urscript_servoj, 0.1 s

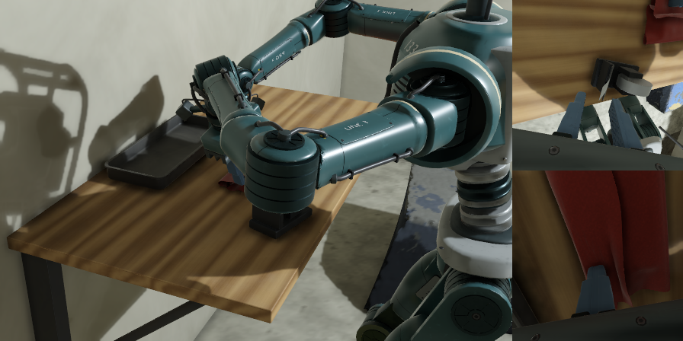R joints 93 14 -113 80 -83 69 -26, 495 -42 28, -1 0 -100, -100 1 1, 0. L joints 88 67 -85 120 109 -81 37, 365 203 160, -10 -36 -93, -25 -89 37, 32. Torso joints 420. Base. Camera -41 1168 683, 33 -83 -45, -92 -38 2
servoj([1.6176, 0.2437, -1.9646, 1.3932, -1.4448, 1.2050, -0.4479]) # right
rq_move(255) # right
servoj([1.5433, 1.1624, -1.4772, 2.0895, 1.9035, -1.4055, 0.6392]) # left
rq_move(181) # left
set_torso([0.420])
set_base([0.000, 0.000, 0.0000])

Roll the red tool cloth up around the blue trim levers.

servoj([1.6305, 0.2666, -1.9712, 1.4711, -1.4591, 1.1963, -0.3926]) # right
